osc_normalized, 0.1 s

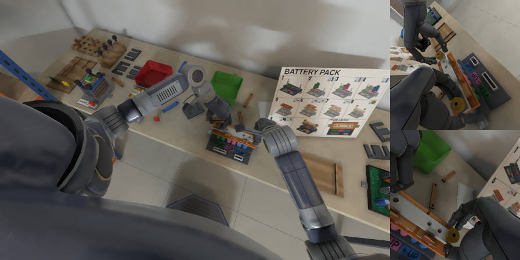R 450 -92 952, -1 0 -100, 100 3 -1, 30, tips 15 24 124, 24 69 125, 7 70 125, -10 40 66, -22 39 59. L 453 71 950, 0 0 -100, 5 100 0, 30, tips 16 -24 124, 23 -69 125, 7 -70 125, -10 -40 66, -21 -39 60. Base. Head 22 62. Camera 93 25 1557, 43 17 -88, 37 -93 0

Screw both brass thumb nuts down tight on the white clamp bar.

[0.000, 0.000, 0.000, 0.005, 0.004, 0.283, 0.36, 0.000, 0.000, 0.000, 0.000, 0.000, 0.000, 0.000, 0.000, 0.000, 0.000, 0.000, 0.000, 0.000, 0.000, 0.000, -0.001, -0.001, 0.002, 0.001, 0.000, 0.285, 0.37, 0.000, 0.000, 0.000, 0.000, 0.000, 0.000, 0.000, 0.000, 0.000, 0.000, 0.000, 0.000, 0.000, 0.000, 0.000, 0.000, 0.000, 0.000, 0.000, 0.000]
